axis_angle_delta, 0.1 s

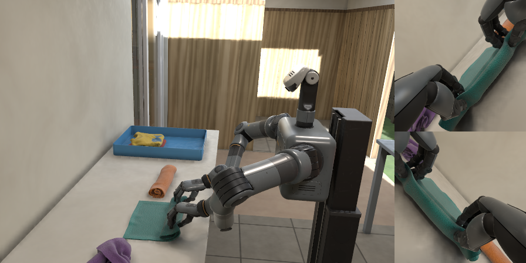R 519 -79 841, 44 0 -90, 86 28 42, 4, tips 17 40 122, 25 59 124, 6 60 125, -13 55 121. L 511 91 841, 43 1 -90, -87 26 -42, 4, tips 17 -39 122, 25 -59 124, 6 -61 124, -13 -56 121. Base. Camera 321 1264 1605, 10 -95 -30, -99 -11 3

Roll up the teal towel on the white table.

right position: 0.6 0.0 0.9; rotation: -0.01 1.00 0.00 6.1; gripper: 0.0; thumb: 0.4 2.7 -1.4; index: -0.1 -1.8 -0.7; middle: 0.0 -1.1 -0.4; ring: 0.0 -0.1 0.0
left position: 0.6 0.0 0.9; rotation: 0.00 1.00 0.04 6.4; gripper: 0.0; thumb: 0.4 -2.8 -1.4; index: -0.2 1.8 -0.7; middle: 0.0 1.1 -0.4; ring: 0.0 0.1 -0.1
base: 0.0 0.0 0.0
